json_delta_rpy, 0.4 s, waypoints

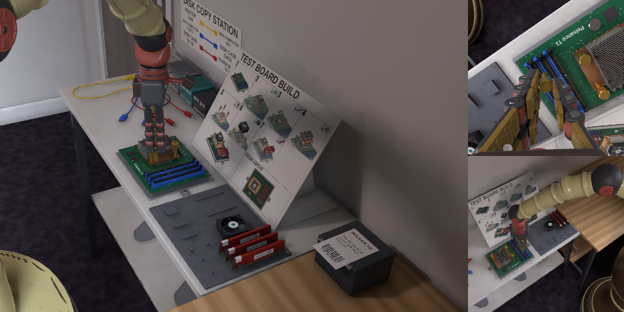R 567 443 122, -1 -1 -100, 57 82 -1, 16. Camera 42 -562 830, 51 67 -55, 81 -58 4

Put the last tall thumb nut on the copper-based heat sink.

{"arm": {"position": {"x": 17.5, "y": 102.3, "z": 8.3}, "rotation": {"roll": 0.4, "pitch": -0.3, "yaw": 44.7}, "grip": 0.00}}
